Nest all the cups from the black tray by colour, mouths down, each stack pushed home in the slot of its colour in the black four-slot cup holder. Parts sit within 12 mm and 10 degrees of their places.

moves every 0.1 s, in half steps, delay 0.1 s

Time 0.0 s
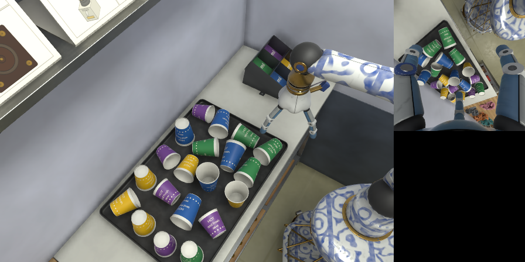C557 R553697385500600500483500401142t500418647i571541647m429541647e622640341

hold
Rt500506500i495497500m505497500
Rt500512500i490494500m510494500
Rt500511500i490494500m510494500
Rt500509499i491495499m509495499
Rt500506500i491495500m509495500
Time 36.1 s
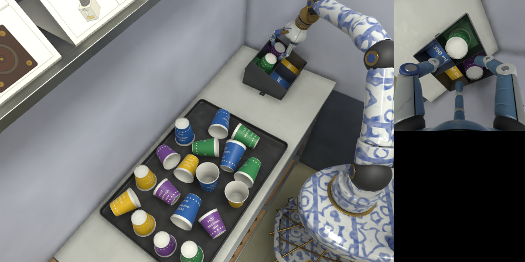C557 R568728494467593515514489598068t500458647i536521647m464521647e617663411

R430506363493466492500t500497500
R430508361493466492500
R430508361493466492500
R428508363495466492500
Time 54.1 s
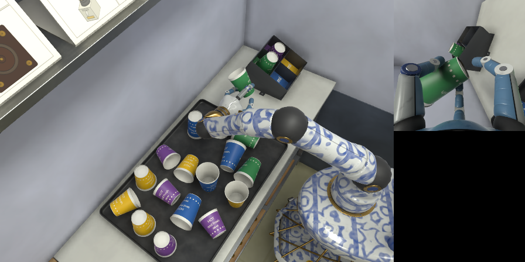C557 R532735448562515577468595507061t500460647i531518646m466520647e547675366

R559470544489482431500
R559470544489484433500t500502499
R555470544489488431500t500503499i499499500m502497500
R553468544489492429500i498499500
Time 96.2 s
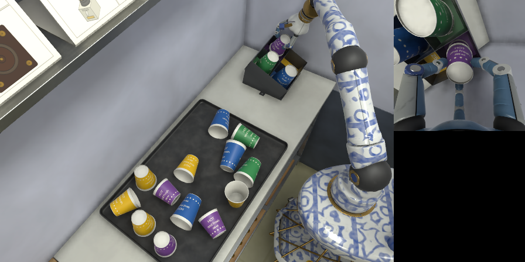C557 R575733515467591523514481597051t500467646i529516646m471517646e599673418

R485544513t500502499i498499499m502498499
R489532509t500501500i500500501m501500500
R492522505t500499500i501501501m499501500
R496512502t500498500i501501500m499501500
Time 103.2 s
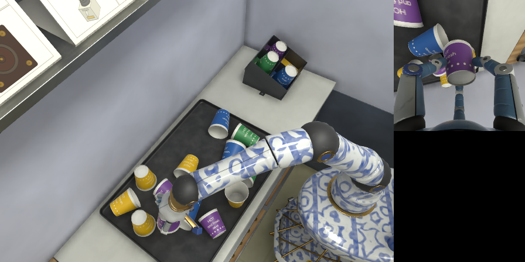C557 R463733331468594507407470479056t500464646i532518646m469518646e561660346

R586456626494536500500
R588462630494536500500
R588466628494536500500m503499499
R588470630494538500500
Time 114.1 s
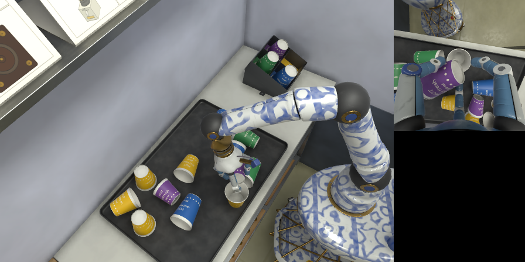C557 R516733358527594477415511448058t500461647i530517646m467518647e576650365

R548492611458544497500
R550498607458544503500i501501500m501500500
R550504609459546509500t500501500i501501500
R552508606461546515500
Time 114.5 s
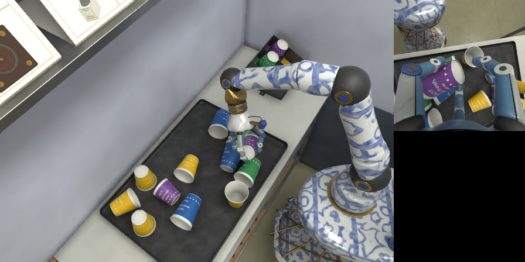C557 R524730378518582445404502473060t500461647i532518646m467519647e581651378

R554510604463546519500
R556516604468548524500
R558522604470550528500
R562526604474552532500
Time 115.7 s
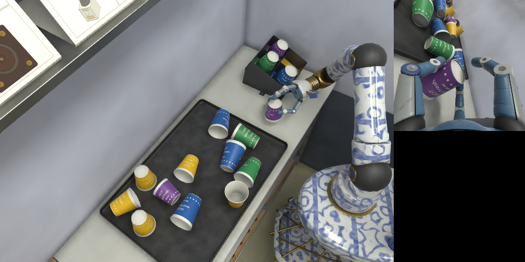C557 R559748444409513462460452579057t500461646i529517646m468519646e613674421

Rt500502500i502501500m502496500
Ri503501501m501497500
R500500498t500501500i503501501
Ri502501501m500498500
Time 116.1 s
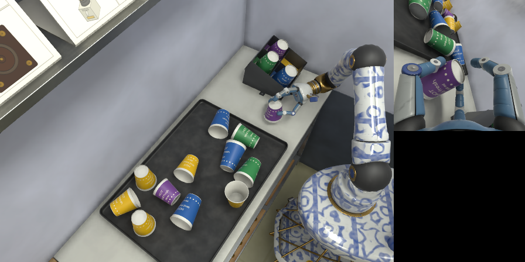C557 R560752446407511465464452580056t500462647i528517646m468519647e615677423

Ri502501500
R498504500500500502500t500501500m500499500
R494514500502500504500
R494524500i501501500
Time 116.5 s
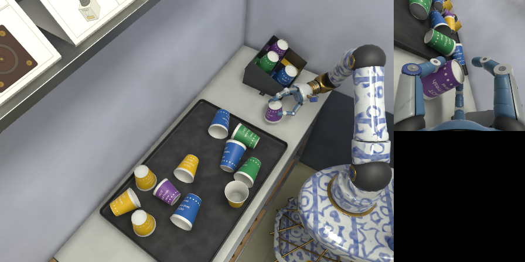C557 R560752445407511465464451580059t500461647i531518646m467519647e615677423

R496530498
R500528498t500501500
R500520500t500501500i500499500m501500500
R500512500t500499500i501500500m499501500
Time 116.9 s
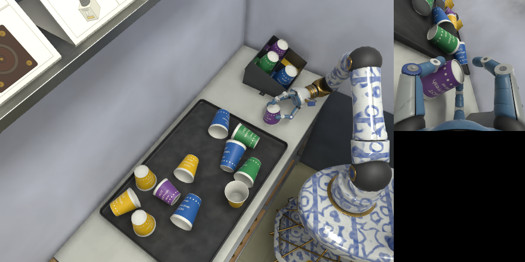C557 R559758445407510465465450579060t500461647i532518646m467519647e615681426

R500508500t500498500m498501500
Rt500497500i502502500m497501500
Rt500497500i503502500m497501500
Rt500492500i508505500m493504500
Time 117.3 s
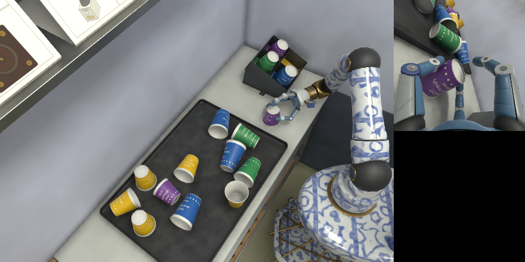C557 R559760445407510465465450579063t500459647i533519646m466521647e615683427

Rt500489500i511506500m490505500
Rt500492500
hold
hold
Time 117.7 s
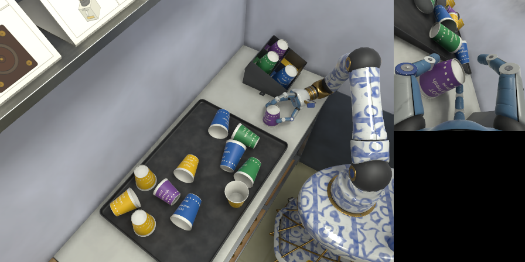C557 R559760445407510465465450579084t500449647i542524646m457525647e615683427

Rt500500499i499500500m501500499
Rt500504500i494497500m506497500
Rt500503500i498499500m502499500
Rt500504500i495497500m504497500
R500500500502500498500t500503500i496498500m504498500
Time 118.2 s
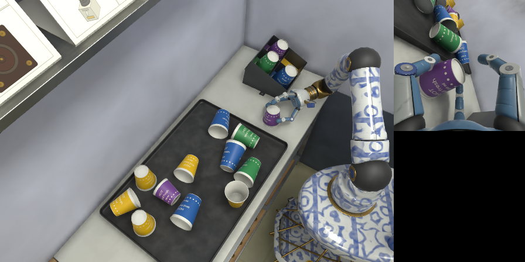C557 R559760445407510465465450579080t500451647i541524646m459524647e615683427

R498500500505500488500t500501500i499499500m501499500
R494498498512500469500t500497500i504502500m497502500
R492498497520500446500t500495500i507504500m494503500
R490498495525500430500m495503500
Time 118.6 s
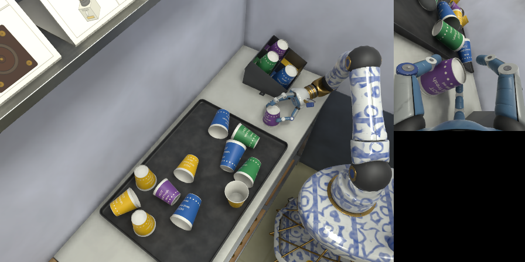C557 R559760445408521466460451577077t500452647i539523646m460523647e612678423

R490500497528500420500i503502500
R490500497532500413500
R492498499534500411500
R494498500534500415500t500505500i496498500m504498500
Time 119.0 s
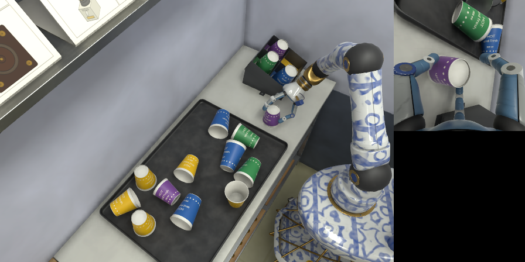C557 R557762444435572475436466569087t500448647i545526646m455526647e599658403

R494498502532498417500t500510500i491495500m509495500
R492496503527500428500t500512500i490494500m510494500
R492496503520500448500t500512500i490494500m510494500
R496498502514500469500t500501500i499499500m501499500
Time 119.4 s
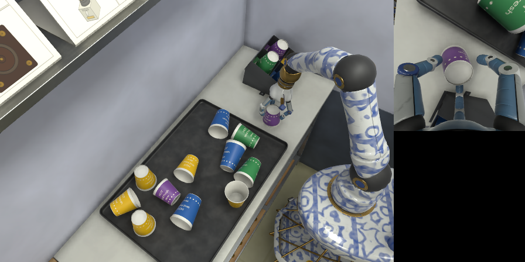C557 R557763445485599494424492564071t500457647i538522647m462522647e586652386

R500500500507500483500t500505499i494496499m506496499
Rt500504500i497498500m503498500
Ri496498500m504498500
Rt500501500m502499500
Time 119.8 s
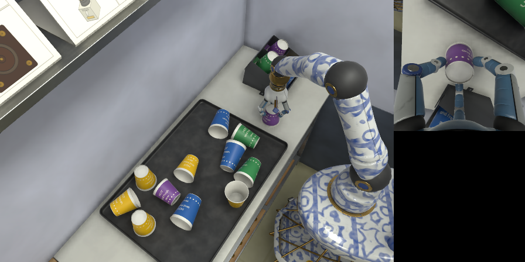C557 R557763445500600501423499564057t500464646i532518646m468518646e581653383

Rt500504499i494497499m506497499
Rt500507498i490494497m510494497
R500502500t500508498i489494497m511494497
Ri490494497
hold
Rm509495497
Rt500506498i492495497m508495497
R500500500t500505499i493496498m507496498
R500482500i494497498m506497498
R502454502t500504499i495497499m505497499
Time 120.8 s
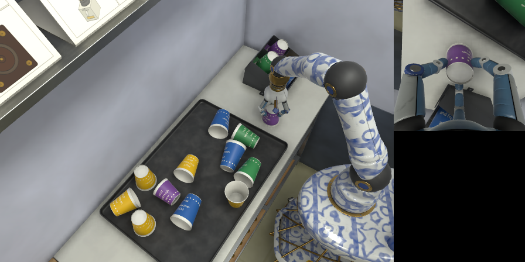C557 R557763445500600501423500564051t500467646i529516646m471516646e581653383

R509406519500508504500
R519362545503518508500t500503499i496497499m504497499
R536336580505530514500
R550338605505540520500
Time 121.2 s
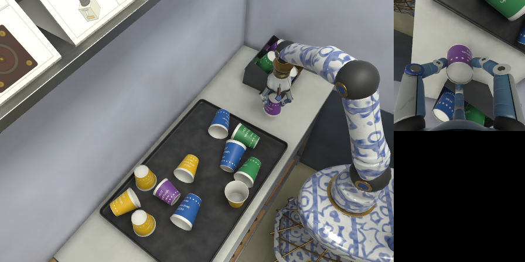C557 R559744450497600502427497568051t500467646i529516646m471516646e587649379

R557370624506544524500i496498499m504498499
R560410632508542523500
R562442638510540525500
R565460644510538527500
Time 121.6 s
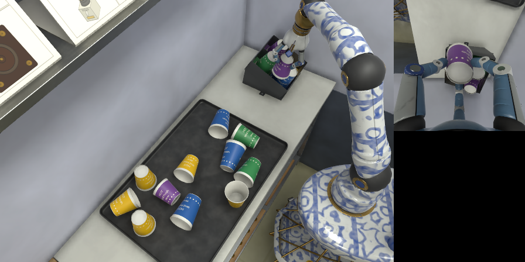C557 R570716474483598509451484586051t500467646i529516646m471516646e592651388

R556488640510534527500
R539518625512526523500
R519534591509518515500
R506538554507510510500
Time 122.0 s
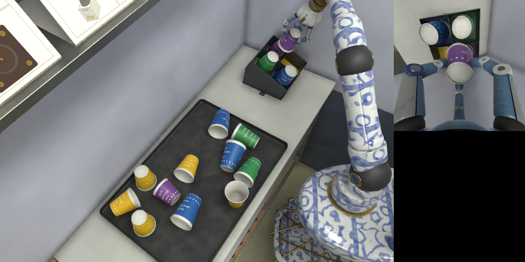C557 R581713503470593520477473593051t500467646i529516646m471517646e597664410

R498526524
R499510508
hold
hold
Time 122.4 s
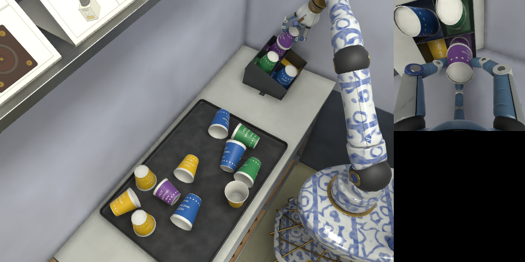C557 R581718510467591523482470594051t500467646i529516646m471517646e598669415

R498500500
hold
hold
R498500500m503497499
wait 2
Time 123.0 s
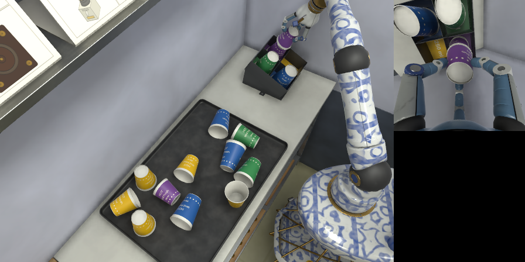C557 R581718510467591524482469593051t500467646i529516646m471516646e598669414

hold
R494514504
R489532509498502498500
R483550511
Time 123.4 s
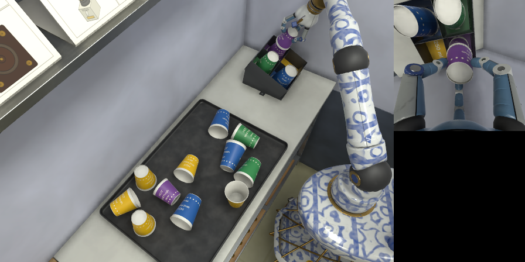C557 R580720511467591524483469594051t500467646i529516646m471516646e598669415

R479558514
R481556513
R483550513t500502499i498498499m503498499e481520511
R485536511502500500500t500501500i499499500m501499500e483516509
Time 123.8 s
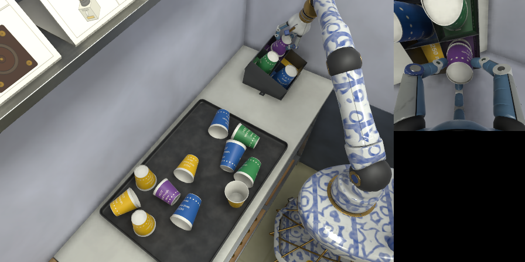C557 R576732514468592523483470594051t500467646i529516646m471516646e595673418

R488526507t500499500i501500500m499500500
R494516504t500499500i501501500m499501500
R496510502t500498500i501501500m499501500
R498506500t500498500i502501500m498502500
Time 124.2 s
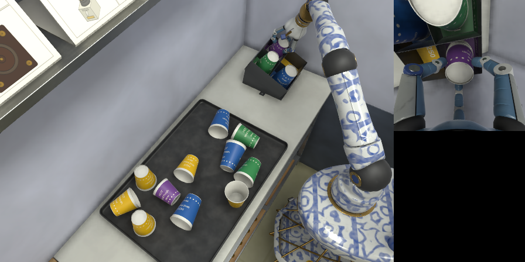C557 R574737515468592524483470594055t500465646i531517646m469517646e593676419

Rt500494500i505503500m495503500
Rt500492500i507505500m493505500
Ri506504500
hold
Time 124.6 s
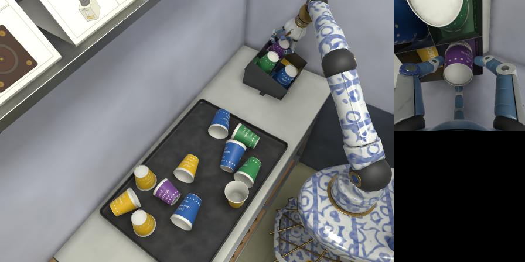C557 R574738515468592524483470594068t500458646i536521646m464520646e593676419

Rm499501500
R502498500
hold
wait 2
R508478495
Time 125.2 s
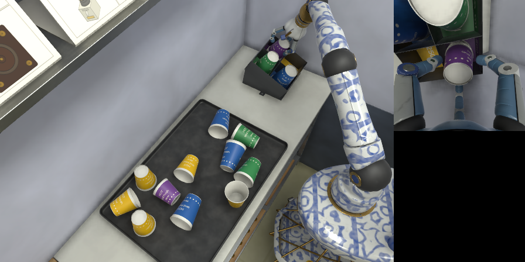C557 R574737515468592524483470594072t500456646i538522646m462522646e593676419

R515452485500498500500
R517430463500490496500
R508422441501476492500
R479446411503454488500
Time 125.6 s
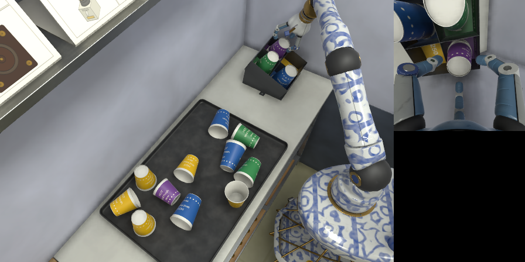C557 R577729512468592523480470593072t500456646i538522646m462522646e594671416

R449480385505432482500t500497500i503502500m497502500
R428506371506418477500t500493500i506503500m494504500
R418518366508410477500
R416522364508404477500
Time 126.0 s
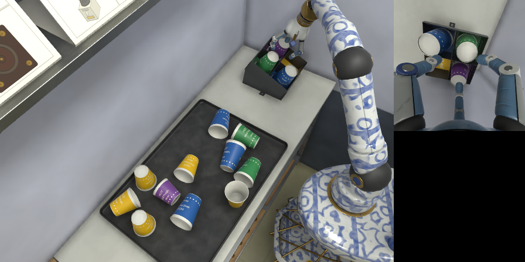C557 R568723489471595515439470573078t500453646i541523646m459523646e592657399

R416524364508402477500
R416524364510400479500
R416524366511398481500
R416524364513394483500
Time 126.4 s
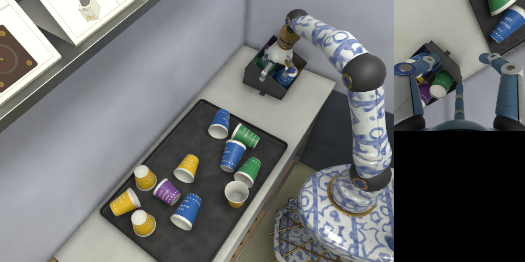C557 R551728461479598506403478513086t500449646i544525646m456526646e592649382

R416524364513392485500
R418524366515392485500
R418524366515390487500
R418524366515388489500
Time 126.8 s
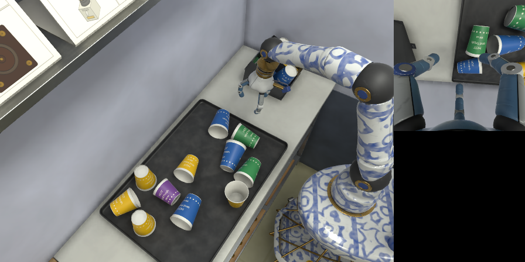C557 R534733432487599504422493438086t500449646i544525646m456526646e593645371

R418522366517388489500
R418524366519386491500
R422524369520388493500
R438518394516408495500
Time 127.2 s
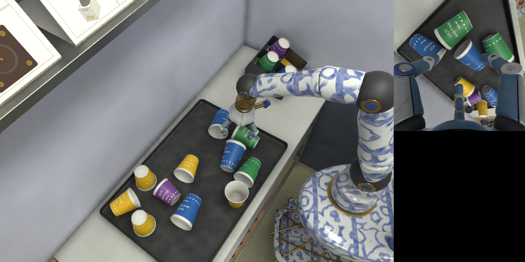C557 R519737407491599508484507402086t500449646i544525646m456526646e590645365

R452514417512428497500
R459512431510440499500
R459512433510442499500
R459510435512442499500
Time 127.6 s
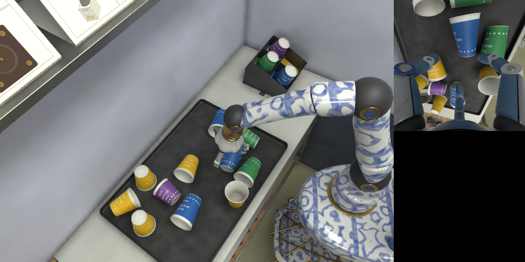C557 R506741385488598513546517413086t500449646i544525646m456526646e586646362

R459512435512440499500
R461512433512440499500
R461512431514438501500
R450520419518426501500
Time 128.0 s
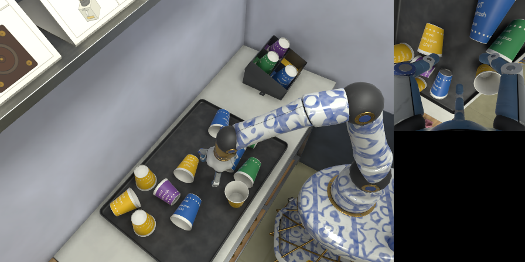C557 R496744369482597516582523448086t500449646i544525646m456526646e581647360

R443530414518420501500e456520479
R453534435514440501500
R472530468508466503500
R489518491
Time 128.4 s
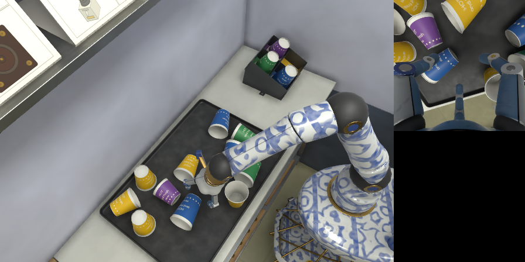C557 R486750353474595516596527498086t500449646i544525646m456526646e572651356

hold
R500500500500500500500
hold
hold
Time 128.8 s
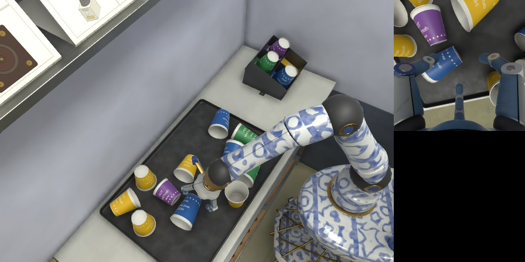C557 R484752352472595516596528503086t500449646i544525646m456526646e571652356

R492514505
R484532507
R481548509498500502500
R483556509t500503500i497499500m502498500
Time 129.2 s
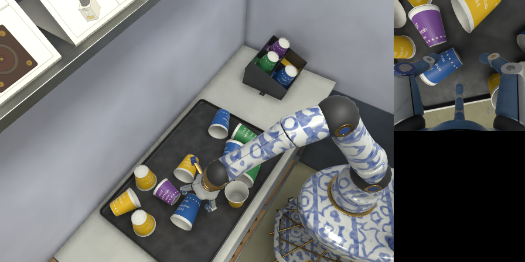C557 R483755353472595516596527503086t500449646i544525646m456526646e568654356

R485556509t500509500i492496500m507496500
R485550509t500502500i498499500m502499500
R488536507t500505500i493496500m507496500
R492522505t500503500i497498500m503498500
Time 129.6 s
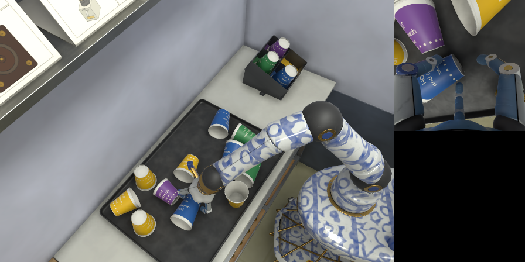C557 R479767354472595515596528503075t500455646i539523646m460523646e561659357

R498512502t500505500i496498500m504498500
R500504500500500500500t500505500i497498500m503498500
Rt500502500i496498500m504497500
Rt500505499i492496498m508495498
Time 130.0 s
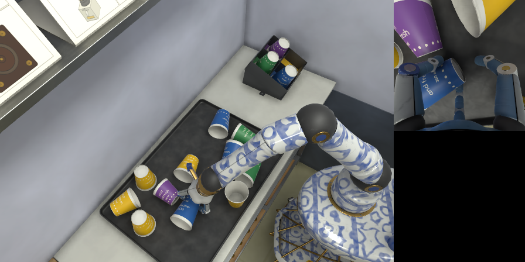C557 R478770355471595515596528503069t500457646i536521646m463522646e559661356

R502496502t500508498i490494497m511493497
R504474506502500500500i492495498
R513450515506502498500t500511498i493496499m510491498
R537434537514508493500t500509499i497498500m507490499
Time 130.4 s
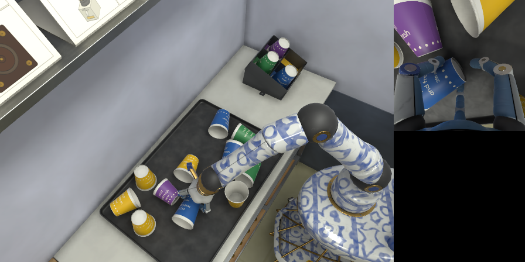C557 R478768355472595516596528503057t500459646i526515644m468522646e560660357

R563426562521514486500t500506499i501501501m504491499
R584424584531520482500t500504500i504503502m502492500
R598430599537522479500t500502500i506503502m501494500
R604434605538524477500t500502500i505503501m501495500
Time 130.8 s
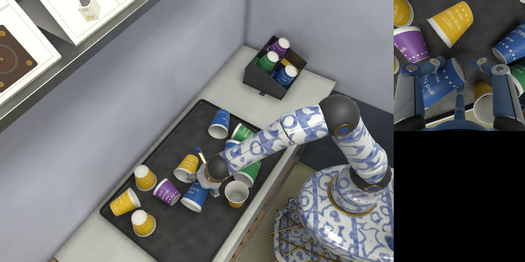C557 R491754368481593531598521498055t500461646i525515645m467521646e571652356

R604436605538526477500t500501500i504502501m501497500
R604438605538526475500i503502500m501498499
R604440605540524475500
R604442609540524475500i502501500m501499499
